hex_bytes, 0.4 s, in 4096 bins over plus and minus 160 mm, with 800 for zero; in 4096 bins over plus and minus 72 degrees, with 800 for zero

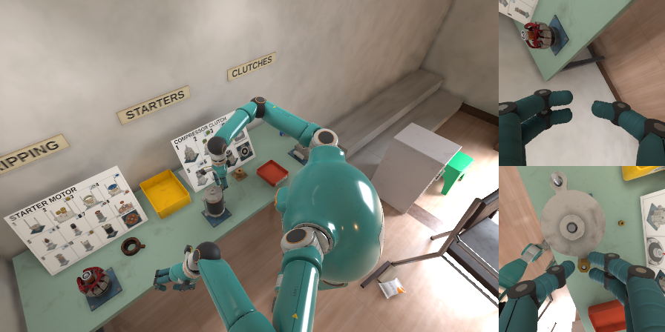R -124 891 715, 0 100 0, -45 0 90, 16, tips 0 -17 146, 12 16 146, -12 16 146. L -253 845 268, -60 79 -9, 80 60 0, 20, tips 0 19 130, 12 -18 131, -12 -18 131. Base. Camera 1087, 0 73 68, 100 0 0

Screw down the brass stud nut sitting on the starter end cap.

7E18018018038002BCDE1800800800800800800800800800800800800800800800D6D800800800800800800800800800800800800
